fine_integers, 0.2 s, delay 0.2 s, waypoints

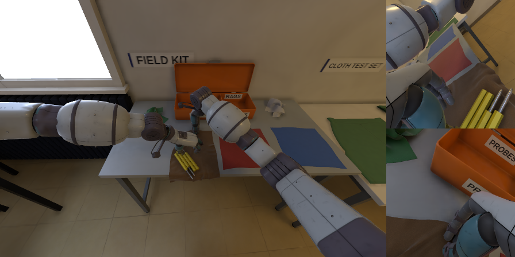R 775 -13 844, -39 1 -92, 92 1 -39, 5, tips 22 45 153, 30 71 154, 6 71 155. L 604 19 882, 21 -7 -98, -15 98 -10, 44, tips 22 -24 154, 30 -89 155, 6 -89 155. Base. Head 0 45. Camera 194 0 1450, 71 0 -71, 0 -100 0
77541,-1304,84373,-19861,-20033,3998,535,2152,4525,15337,2970,7104,15442,610,7096,15474,60410,1895,88161,-2296,29258,-1250,4437,2172,-2415,15382,2984,-8870,15489,622,-8914,15456,0,0,0,12,7864

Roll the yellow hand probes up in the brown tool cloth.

77500,-1372,83791,-19842,-19945,4208,1091,2172,4494,15275,3002,8003,15624,612,7095,15474,57907,4392,88161,-2388,29981,-2222,2809,2181,-3323,15385,2981,-8044,15490,623,-8090,15457,28,-14,-3,15,7858
